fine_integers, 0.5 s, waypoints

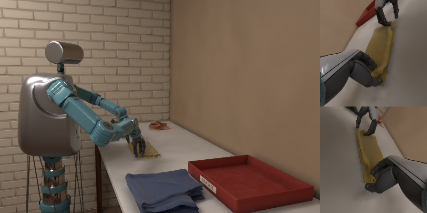R 473 -117 25, 0 -1 -100, 71 70 -1, 31, tips 15 23 124, 21 70 126, 4 69 125. L 493 136 24, 0 0 -100, -70 71 1, 36, tips 15 -21 125, 21 -72 126, 4 -73 125. Base. Camera 96 -1596 520, 32 94 -14, 95 -32 1
47286,-11674,2503,-12118,-28979,105,3137,1519,2314,12443,2082,6961,12566,421,6942,12525,49286,13638,2434,11941,-29032,-83,3645,1508,-2101,12452,2119,-7214,12577,405,-7279,12495,0,0,0

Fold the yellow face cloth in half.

45167,-13870,3244,-12125,-28977,113,3182,1513,2320,12441,2182,7059,12466,421,7038,12524,47012,15866,3184,11940,-29037,-78,3634,1505,-2061,12426,2116,-7201,12578,401,-7285,12491,-3,-1,0
